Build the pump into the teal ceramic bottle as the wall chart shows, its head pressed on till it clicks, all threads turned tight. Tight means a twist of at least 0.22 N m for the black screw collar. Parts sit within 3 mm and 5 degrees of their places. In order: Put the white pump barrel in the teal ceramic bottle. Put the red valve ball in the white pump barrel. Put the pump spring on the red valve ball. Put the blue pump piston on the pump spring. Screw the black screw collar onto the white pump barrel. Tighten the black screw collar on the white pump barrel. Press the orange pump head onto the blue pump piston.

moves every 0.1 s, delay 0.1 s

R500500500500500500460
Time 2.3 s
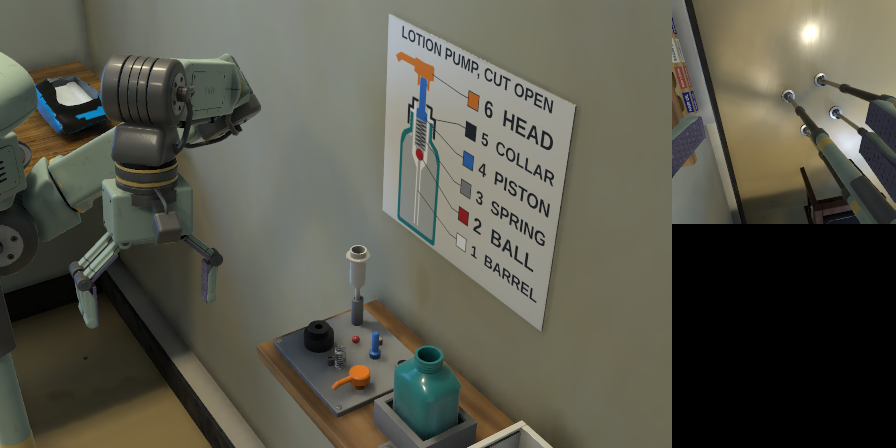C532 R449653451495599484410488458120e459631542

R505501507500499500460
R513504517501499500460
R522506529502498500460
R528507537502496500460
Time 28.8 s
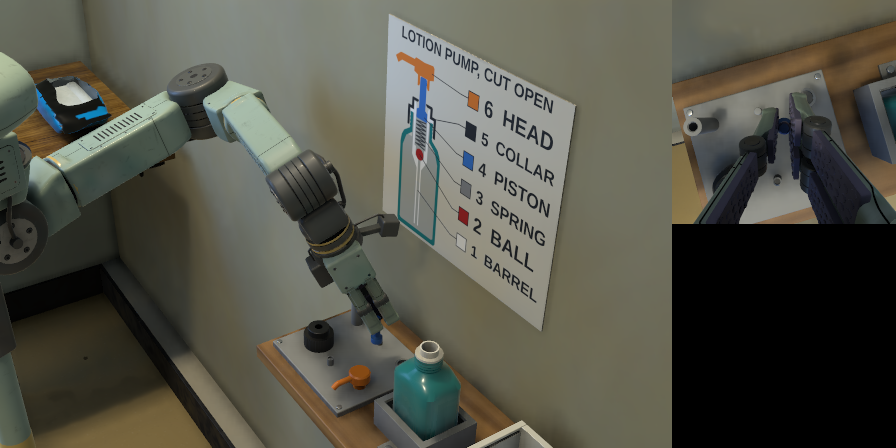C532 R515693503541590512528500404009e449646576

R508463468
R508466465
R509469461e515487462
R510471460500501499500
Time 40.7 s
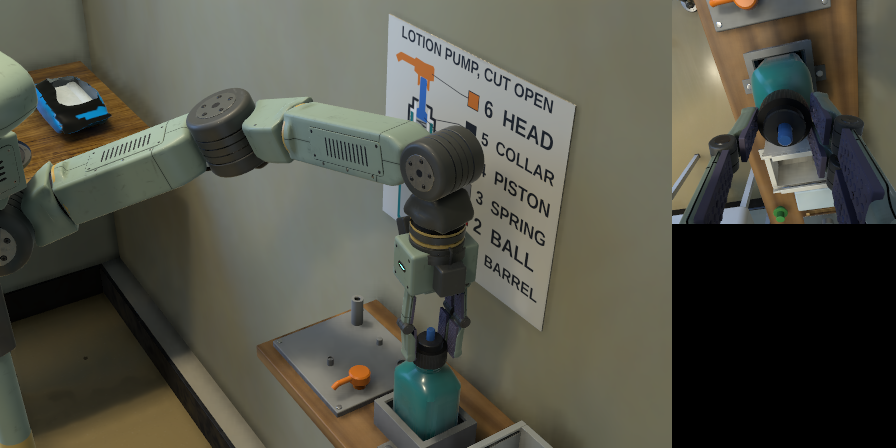C532 R528678469500600500596500528042e464637529

R500502500500556500500
R500502500500556500500
R500502500500555500500
R500502500500556500500
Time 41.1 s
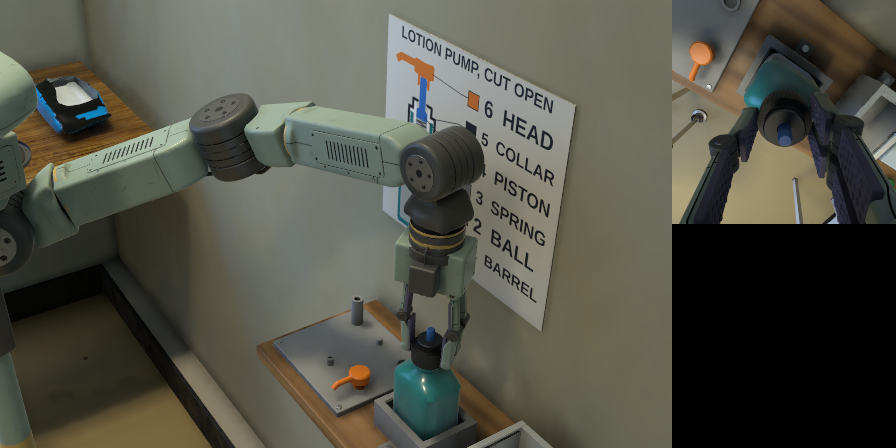C532 R528678469500600500586500449042e465639529

R500502500500556500500
R500502500500556500500
R500502500500556500500
R500502500500556500500e503508500
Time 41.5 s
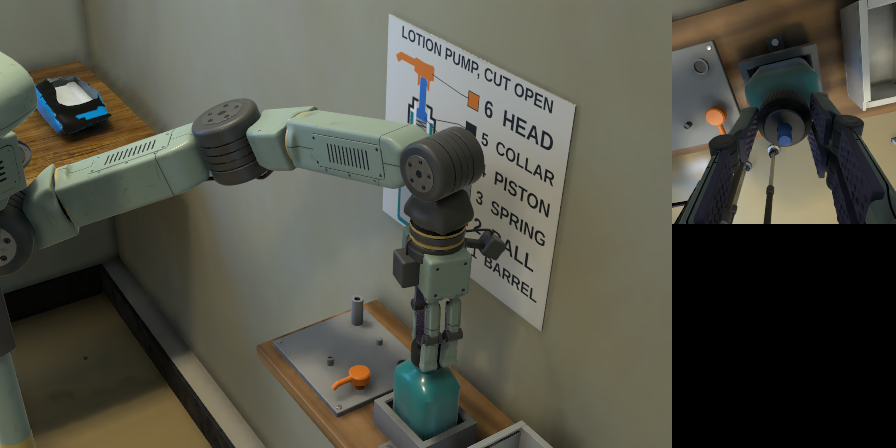C532 R528678469500600500522500402042e465641529

R500502500500555500500
R500502500500556500500
R500502500500555500500
R500502500500556500500
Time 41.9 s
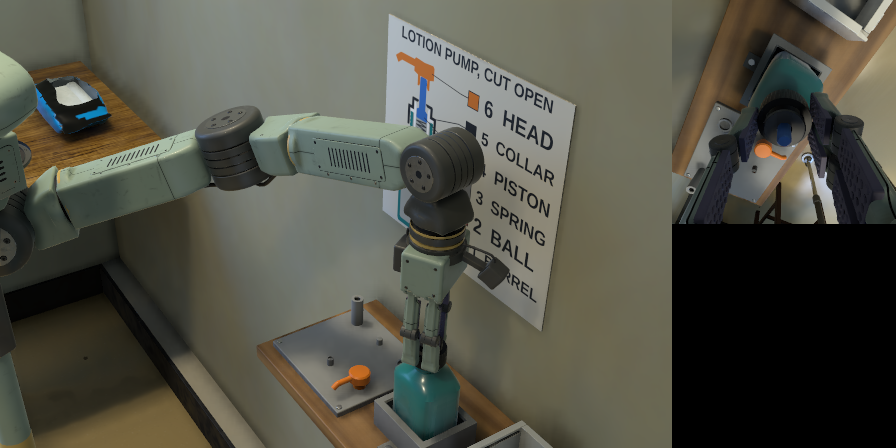C532 R528678468500600500444500417042e466643529

R500502500500556500500
R500502500500555500500
R500502500500556500500
R500502500500556500500
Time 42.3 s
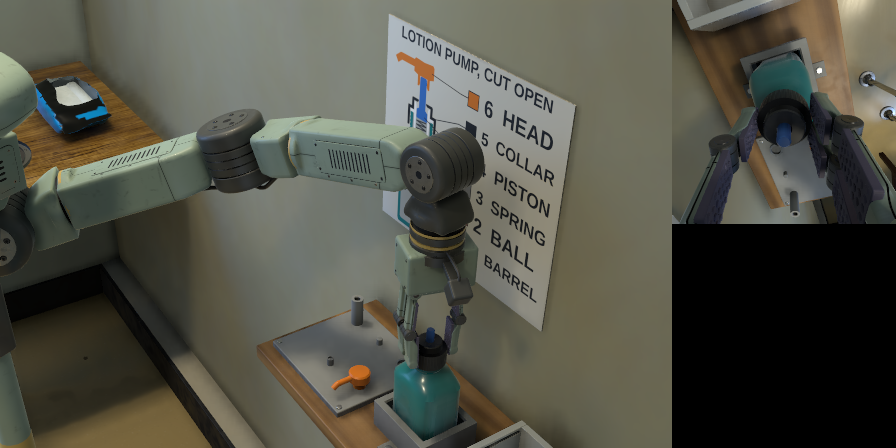C532 R528679468500600500401500485042e466644528

R500502501500555500500
R500502501500555500500
R500502501500555500500
R500502500500556500500
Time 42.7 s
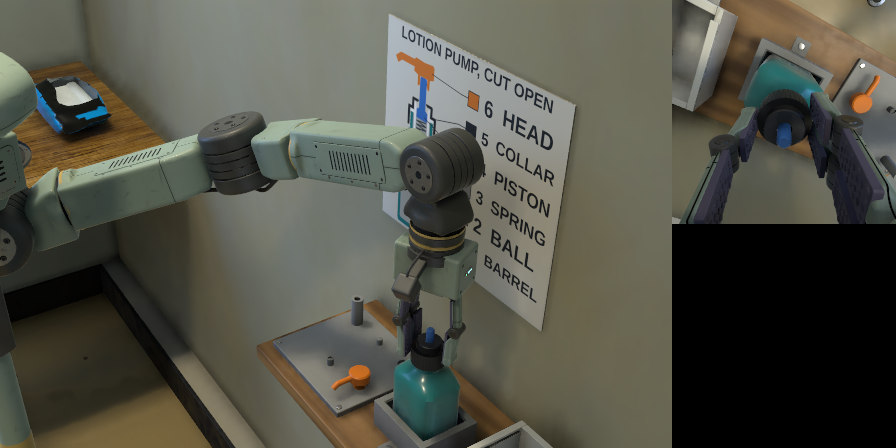C532 R528679468500600500421500562042e466645529

R500502500500555500500
R500502500500556500500e499496501
R500502501500555500500
R500502501500555500500
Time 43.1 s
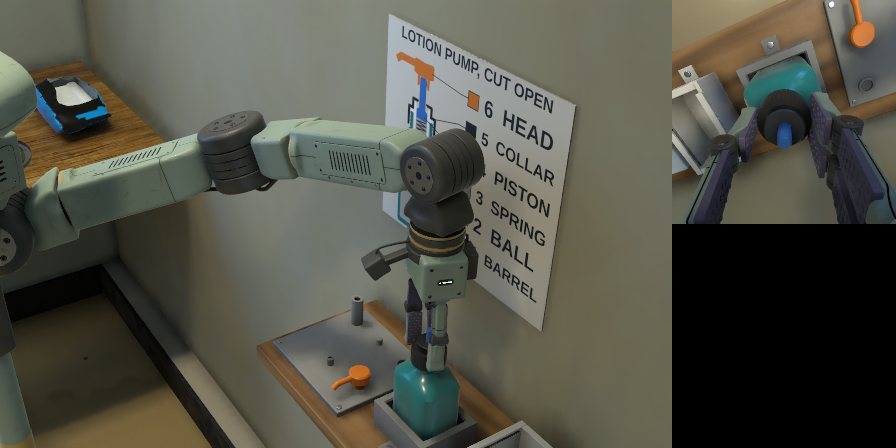C532 R528679468500600500491500600042e466645529

R500502501500551500500
R501502500500532500500
R501502500500512500500
hold
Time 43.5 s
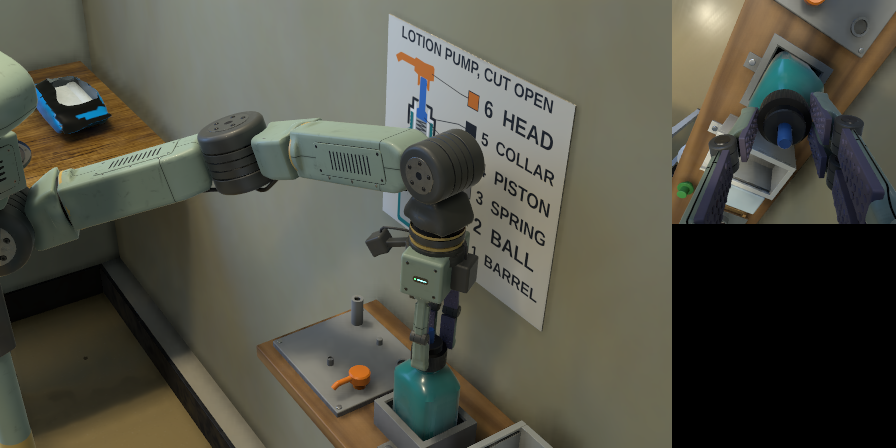C532 R528679468500600500548500588042e467645529

hold
R500502501500500500511
hold
hold
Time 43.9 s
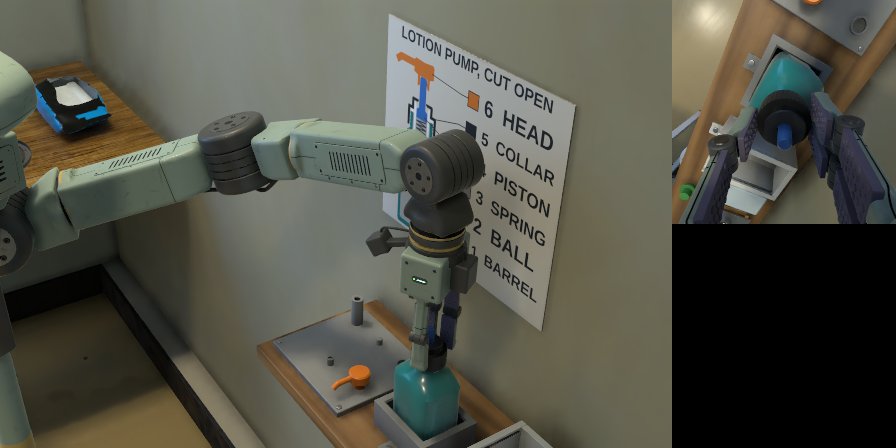C532 R528679469500600500549500587046e467645529

hold
R500499499500496500500
R500499499500478500500
R500500500500458500500
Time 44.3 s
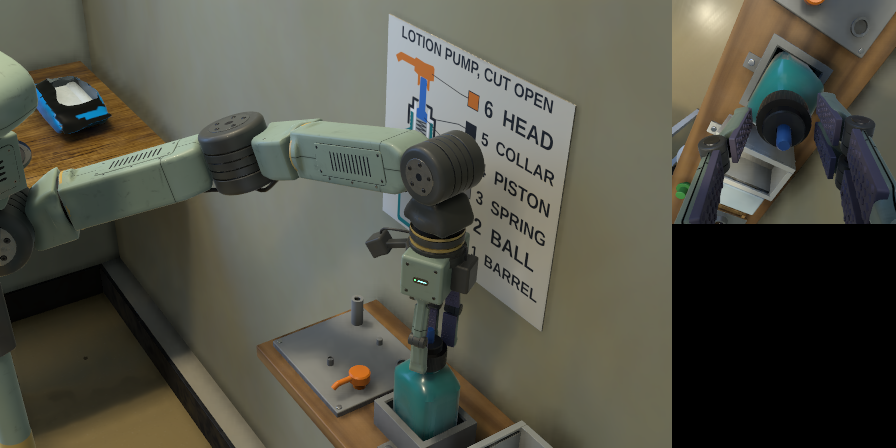C532 R528679468500600500544500590053e467645529

R500500501500447500500
R500500500500446500500
R500500500500446500500
R500500500500446500500
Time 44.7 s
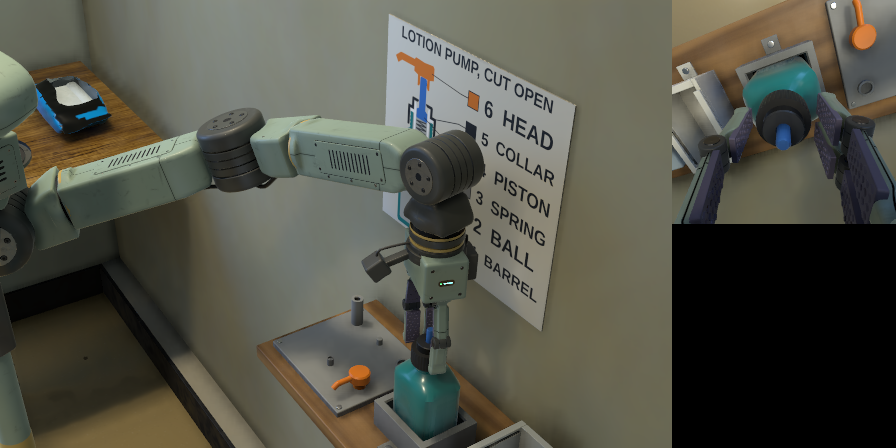C532 R528679468500600500468500595053e466644529

R500500500500447500500
R500500500500446500500
R500500500500446500500
R500500500500446500500
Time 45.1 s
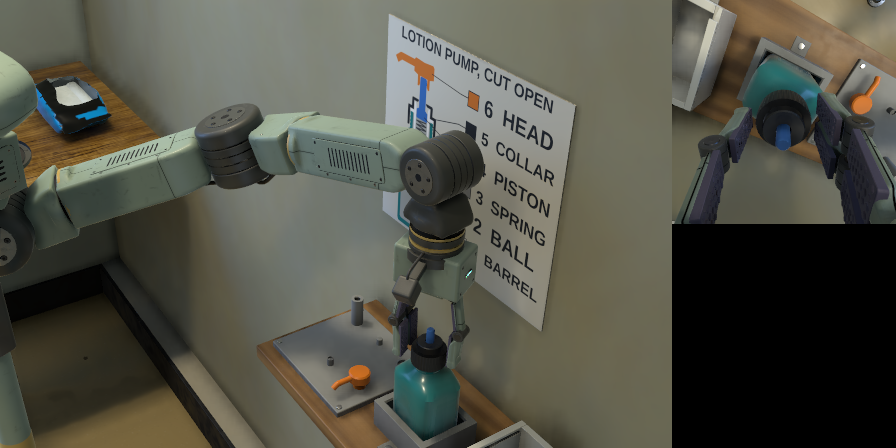C532 R528679469500600500410500544053e466643529

R500500500500445500500
R500500500500446500500
R500500500500446500500
R500500500500446500500
